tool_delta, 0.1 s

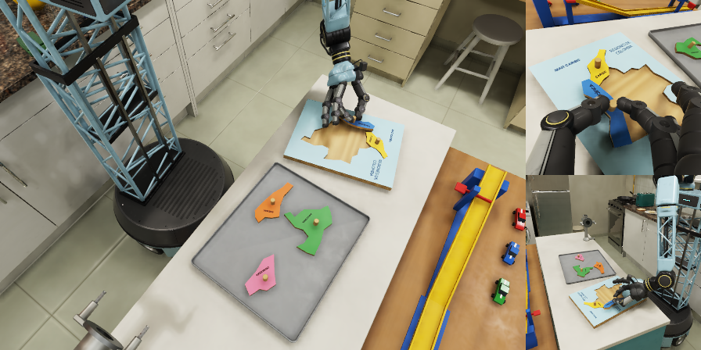R 307 834 766, 24 60 -76, -91 -14 -40, 8, tips 0 -17 175, 30 94 176, 0 14 177, -30 95 176. Camera 1698, 0 85 53, 100 0 0

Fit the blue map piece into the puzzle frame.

R498502504500500500492t500510496m500484493r500500500
